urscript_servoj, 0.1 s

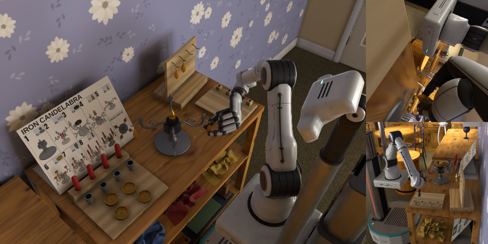R joints 45 34 102 -20 140 68, 442 -117 75, 44 84 -32, -89 44 -9, 5, tips 22 48 176, 22 84 179, 9 64 89, -14 61 80, -31 59 72. Torso joints 381. Base. Camera -103 727 1154, 44 -53 -72, -76 -65 1
servoj([0.7793, 0.5991, 1.7756, -0.3404, 2.4452, 1.1837])
rq_move(245)
set_thumb([0.022, 0.048, 0.176])
set_index([0.022, 0.084, 0.179])
set_middle([0.009, 0.064, 0.089])
set_ring([-0.014, 0.061, 0.080])
set_little([-0.031, 0.059, 0.072])
set_torso([0.381])
set_base([0.000, 0.000, 0.0000])

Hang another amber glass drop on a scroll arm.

servoj([0.7801, 0.5976, 1.7765, -0.3392, 2.4441, 1.1856])
rq_move(255)
set_thumb([0.022, 0.052, 0.175])
set_index([0.023, 0.078, 0.177])
set_ring([-0.014, 0.061, 0.079])
set_little([-0.030, 0.059, 0.072])
